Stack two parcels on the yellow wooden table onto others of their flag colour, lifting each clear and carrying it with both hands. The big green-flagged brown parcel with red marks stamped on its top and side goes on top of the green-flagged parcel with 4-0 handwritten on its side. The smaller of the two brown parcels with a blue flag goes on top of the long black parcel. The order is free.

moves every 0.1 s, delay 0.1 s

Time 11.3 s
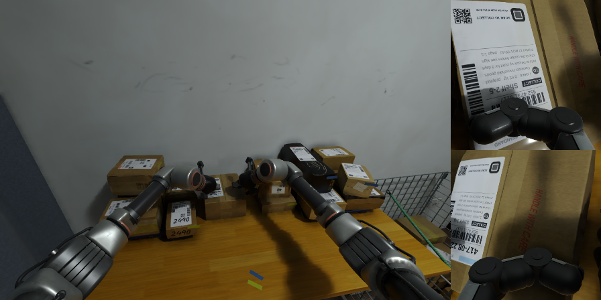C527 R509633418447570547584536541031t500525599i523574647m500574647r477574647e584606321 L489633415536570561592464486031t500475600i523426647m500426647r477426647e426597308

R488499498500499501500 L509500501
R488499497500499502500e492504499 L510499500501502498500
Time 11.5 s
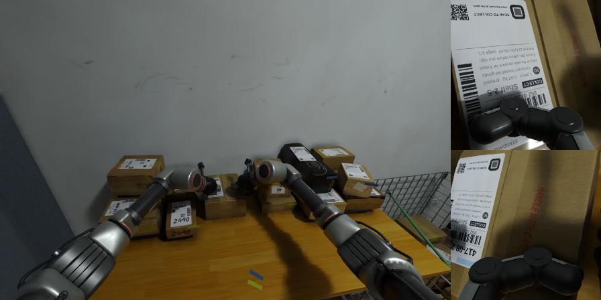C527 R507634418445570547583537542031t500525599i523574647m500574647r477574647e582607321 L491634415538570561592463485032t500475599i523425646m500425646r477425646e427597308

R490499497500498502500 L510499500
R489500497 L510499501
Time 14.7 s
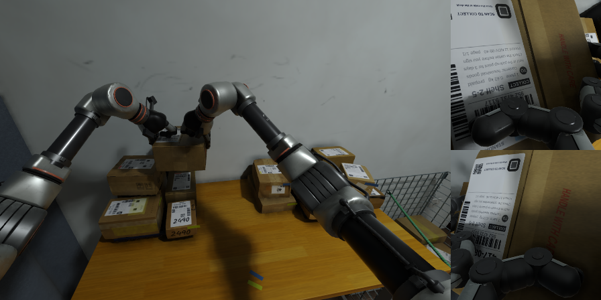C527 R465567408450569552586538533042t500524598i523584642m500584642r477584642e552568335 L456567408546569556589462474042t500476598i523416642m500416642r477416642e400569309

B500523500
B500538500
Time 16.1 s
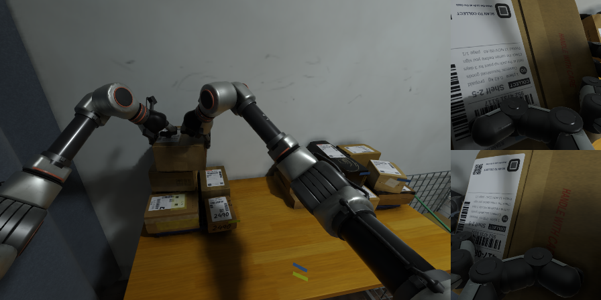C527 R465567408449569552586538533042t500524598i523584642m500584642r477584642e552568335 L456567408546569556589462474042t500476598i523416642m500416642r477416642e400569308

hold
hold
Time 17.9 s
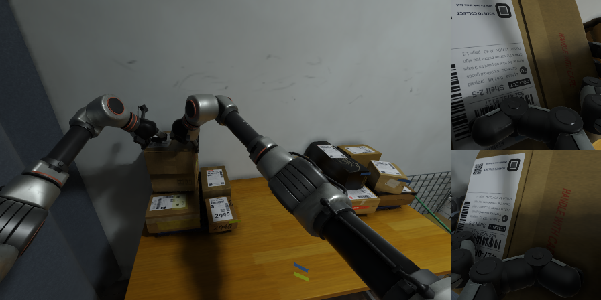C527 R453576417449569552586538533042t500524598i523583642m500584642r477584642e539565332 L443577416546569556589462474042t500476598i523416642m500417642r477417642e401570309

R508499498 L493498499
R512499499t500499499 L488498499t500500499
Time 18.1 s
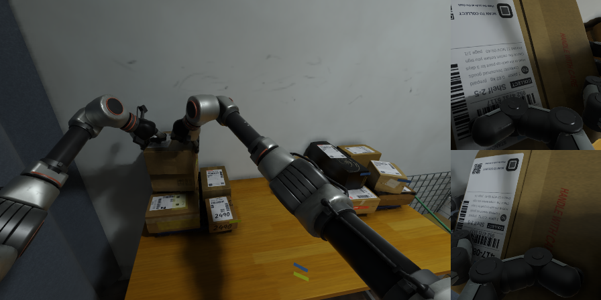C527 R454577417449569552586539533040t500524598i523581643m500582643r477582643e540565333 L443577416546569556589462474040t500476598i523418643m500418643r477419643e400570309

R515499500 L485498499500501499500
R516499501 L485500499
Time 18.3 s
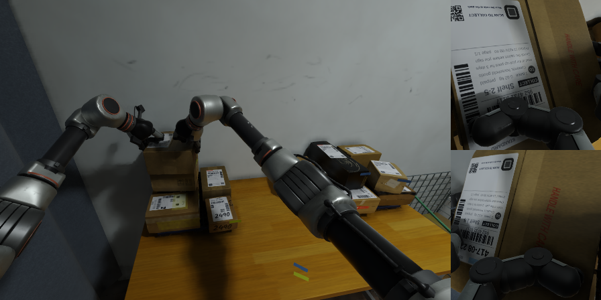C527 R456576417448568551585539534034t500524598i523576646m500576646r477576646e543567333 L440576416547568556588461473034t500476598i523424646m500424646r477424646e399570308

R510500501 L491500499
hold
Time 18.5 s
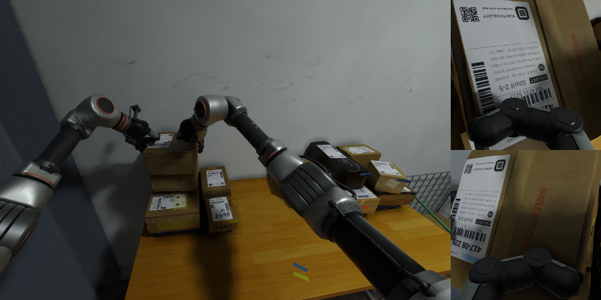C527 R459576417448568551585539534034t500524597i523575646m500575646r477575646e546568334 L437576416548568555588461473033t500476597i523425646m500425646r477425646e398569308

Rt500501501 L499500500
Lt500500501
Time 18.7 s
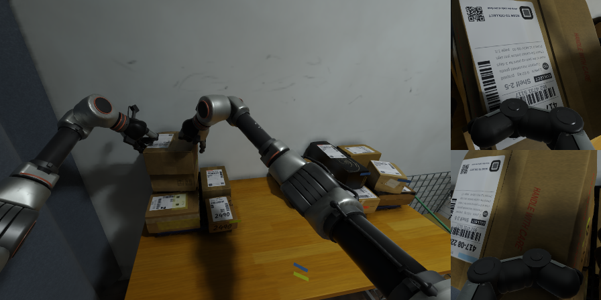C527 R460576417448568551585540534034t500523597i523574646m500574646r477574646e547568334 L436576416548568555588460473033t500476597i523426646m500426646r477426646e398569308

R500496498 L500495497
R501490495t500501501 L500488494
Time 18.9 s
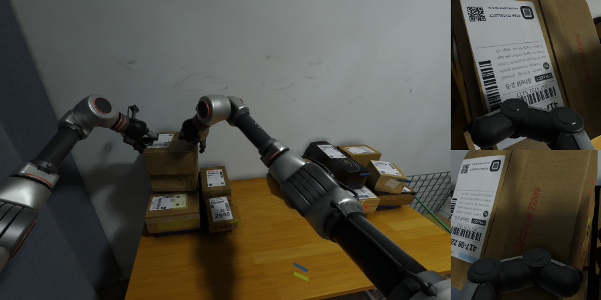C527 R460576417448568551585540534033t500524598i523574646m500574646r477574646e547568334 L436576415548568555588460473033t500476598i523426646m500426646r477426646e397569308

R502482490 L499479488
R503475485 L499471482
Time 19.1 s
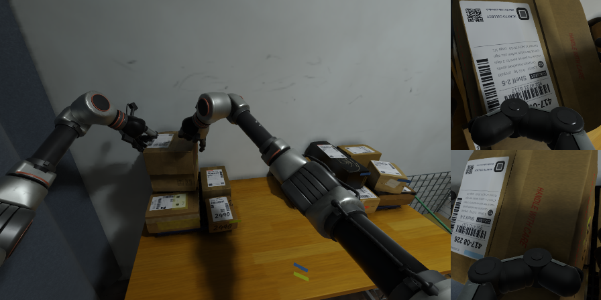C527 R461573415448568551585540534033t500524598i523574646m500574646r477574646e547568334 L436573414548568555588461473033t500476598i523426646m500426646r477426646e397569307

R503471480 L501467475500501500500
R504470475499500501500 L504468468499502499500
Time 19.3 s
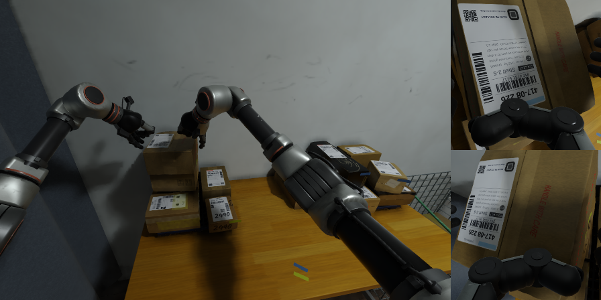C527 R461567412448568551585540534032t500525598i523574646m500574646r477574646e549566335 L436566409548568556588461473033t500476598i523426646m500426646r477426646e394567306

R510474472499500502500 L515475469498503498500
R519479472499500503500 L531484476498505498500
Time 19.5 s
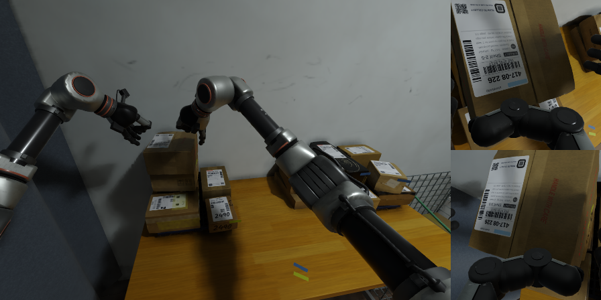C527 R463561406447568551585541534032t500525598i523574646m500574646r477574646e551565335 L437559402549568555587460472033t500476598i523426646m500426646r477426646e390566305

R529486476498501504500 L543492484498506498500
R536493482497501504500e530514500 L547496488498506497500
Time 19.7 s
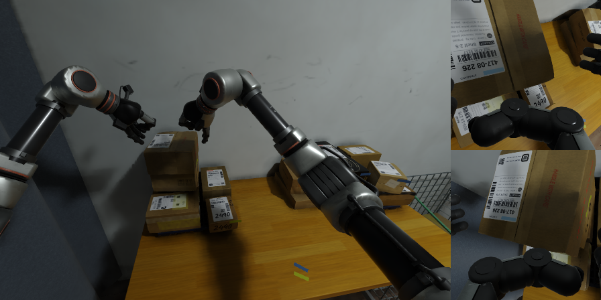C527 R469556399445566552584544533032t500525598i523574646m500574646r477574646e560566336 L448556397553568551585458468033t500476598i523426646m500426646r477426646e392566305

R539497484497500503500e532517498 L547498489498506497500
R539498484498500503500 L545498489498506497500
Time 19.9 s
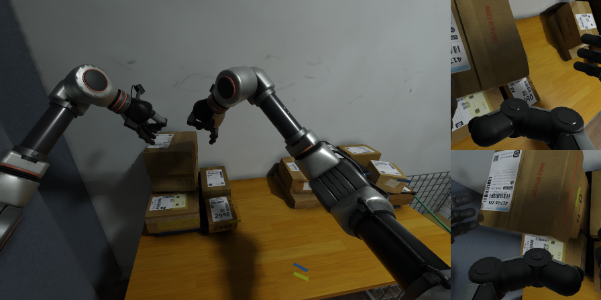C527 R477555395444565551583547531032t500525598i523574646m500574646r477574646e567570335 L458556394556567548583456465033t500476598i523426646m500426646r477426646e395567307

R539498484498500504500 L545498489498506497500
R540498485498500504500 L546498489498506497500e524503509
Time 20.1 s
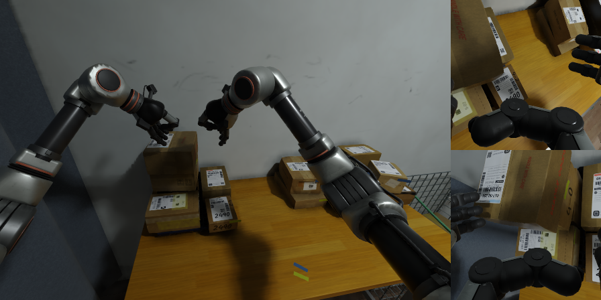C527 R486555391442564550581549531032t500525598i523574646m500574646r477574646e575573334 L468555392560567545580453463033t500476598i523426646m500426646r477426646e400567309

R538499486498500503500 L543498490498506497500e524504508
R533499488498500503500 L537498492498505498500
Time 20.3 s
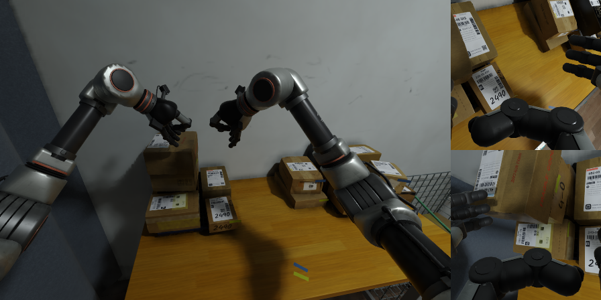C527 R494554388441563550580552530032t500525598i523574646m500574646r477574646e582576333 L478555389563566541577451460033t500476598i523426646m500426646r477426646e405568311

R525499491498500502500 L527499493499504498500
R517499493498500501500 L519499495499503498500
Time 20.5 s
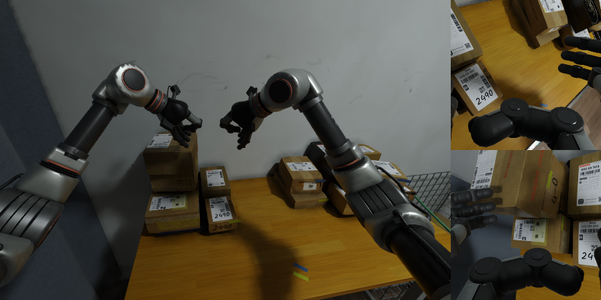C527 R500554386440562550579554529032t500525598i523574646m500574646r477574646e587577331 L484554388565566538576450458033t500476598i523426646m500426646r477426646e408568312

R510500496 L511500497
L505500499
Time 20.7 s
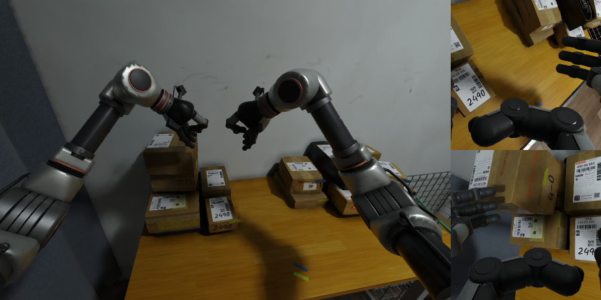C527 R503554385439563549579554529032t500525598i523574646m500574646r477574646e589578331 L487554387566565537575449457033t500476598i523426646m500426646r477426646e410568312

hold
hold
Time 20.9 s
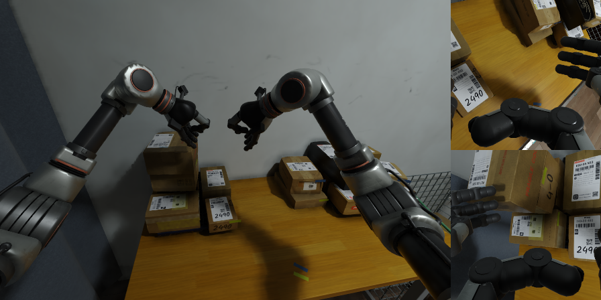C527 R503554385439563549579554528032t500525598i523574646m500574646r477574646e589578331 L488554387566565537575449457033t500476598i523426646m500426646r477426646e410568312

hold
B500498500
B500493500
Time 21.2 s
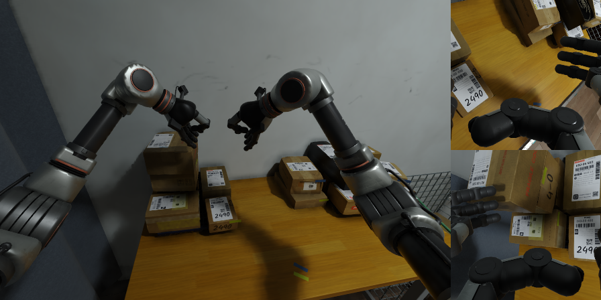C527 R503554385439563549579554528032t500525598i523574646m500574646r477574646e589578331 L488554387566565537575449457033t500476598i523426646m500426646r477426646e411568312

R501500500 B501487500
B501480500
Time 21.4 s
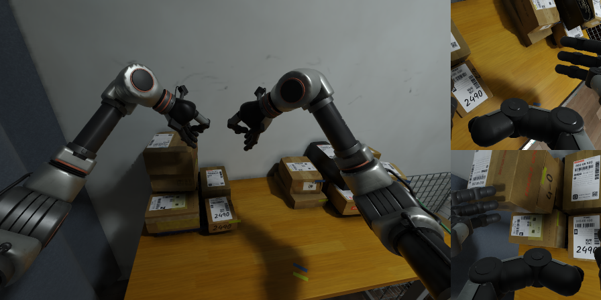C527 R503554385440563549579554528032t500525598i523574646m500574646r477574646e591578331 L488554387566565537575449457033t500476598i523426646m500426646r477426646e412568313

B500473500
B500467500
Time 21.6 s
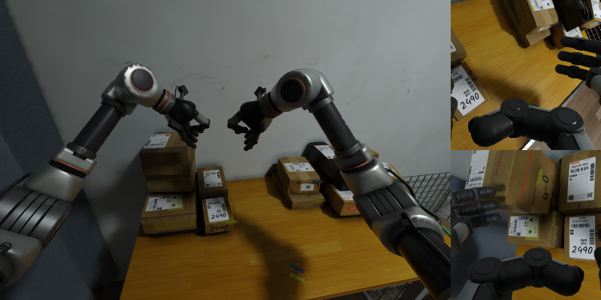C527 R503554385440563549579554528032t500525598i523574646m500574646r477574646e591578331 L488554387566565537575449457033t500476598i523426646m500426646r477426646e413568312

B500461500
B500455500
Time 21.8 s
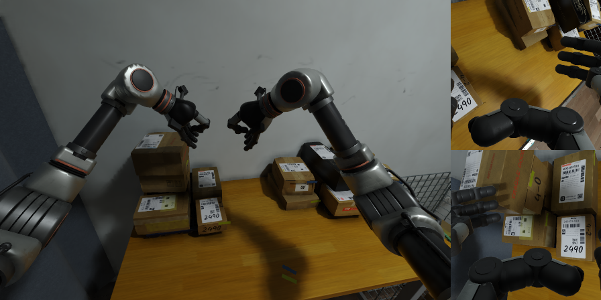C527 R503554385440563549579554528032t500525598i523574646m500574646r477574646e592578331 L488554387566565537575449457033t500476598i523426646m500426646r477426646e413568313

B501450500
B501446500
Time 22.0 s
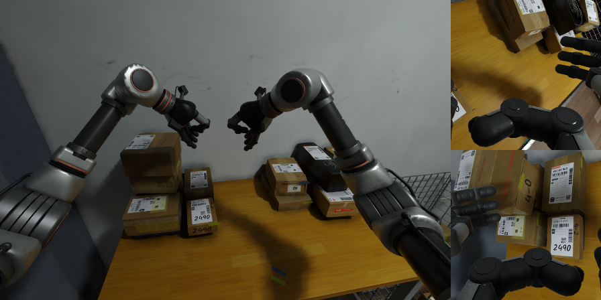C527 R503554385440563549579554528032t500525598i523574646m500574646r477574646e592578331 L488554387566565537575449457033t500476598i523426646m500426646r477426646e414568313

B500442500
B500438500
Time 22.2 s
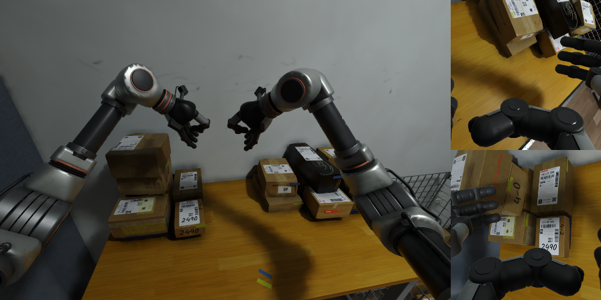C527 R503554385440563549579554528032t500525598i523574646m500574646r477574646e593578331 L488555387566565537575449457033t500476598i523426646m500426646r477426646e414568313

B501435500
B501433500
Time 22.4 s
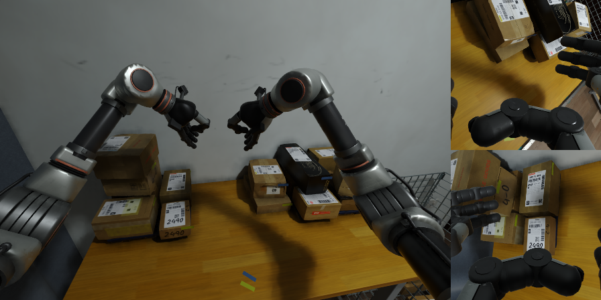C527 R503554385440563549579554529032t500525598i523574646m500574646r477574646e593578332 L488554387566565537575449457033t500476598i523426646m500426646r477426646e414568313

B500430500
B501429500
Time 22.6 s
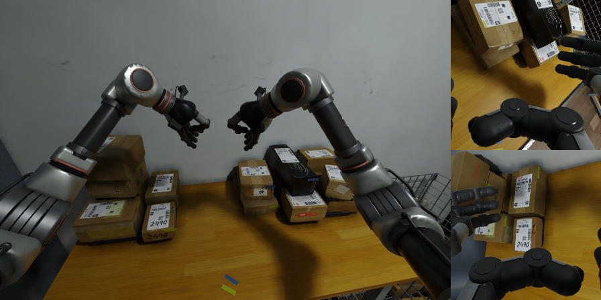C527 R503554385439563549579554528032t500525598i523574646m500574646r477574646e593578331 L488554387566565537575449457033t500476598i523426646m500426646r477426646e414568313

B501428500
B500428500
